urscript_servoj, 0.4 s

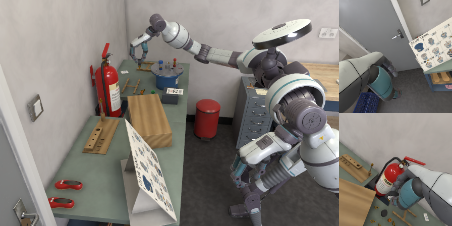R joints 92 58 -31 99 62 -93 24, 776 -440 339, 0 0 -100, 100 -1 0, 13, tips 22 41 153, 34 75 155, 10 74 155. L joints 6 68 73 127 79 -108 26, 417 593 383, 0 0 -100, -97 -26 0, 40, tips 21 -27 153, 30 -88 155, 6 -88 154. Torso joints 402. Base. Camera 721 1152 1006, -8 -83 -56, -100 7 3
servoj([1.6121, 1.0203, -0.5422, 1.7319, 1.0760, -1.6212, 0.4268]) # right
rq_move(227) # right
set_thumb([0.022, 0.041, 0.153]) # right
set_index([0.034, 0.075, 0.155]) # right
set_middle([0.010, 0.074, 0.155]) # right
servoj([0.1060, 1.1884, 1.2747, 2.2130, 1.3767, -1.8803, 0.4452]) # left
rq_move(169) # left
set_thumb([0.021, -0.027, 0.153]) # left
set_index([0.030, -0.088, 0.155]) # left
set_middle([0.006, -0.088, 0.154]) # left
set_torso([0.402])
set_base([0.000, 0.000, 0.0000])

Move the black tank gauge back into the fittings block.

servoj([1.6402, 0.8654, -0.6079, 1.7347, 1.0035, -1.6273, 0.4626]) # right
rq_move(255) # right
set_thumb([0.023, 0.056, 0.148]) # right
set_index([0.033, 0.069, 0.153]) # right
set_middle([0.009, 0.067, 0.152]) # right
servoj([0.1066, 1.1879, 1.2751, 2.2130, 1.3775, -1.8799, 0.4455]) # left
rq_move(168) # left
set_base([0.000, 0.000, -0.0001])
